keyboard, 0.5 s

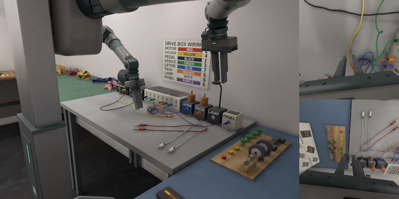R 286 166 867, 19 97 15, -59 -1 80, 23. L -63 416 1266, 17 98 -14, 64 0 77, 23. Base. Camera 460, 0 28 96, 100 0 0

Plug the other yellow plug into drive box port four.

L> f16
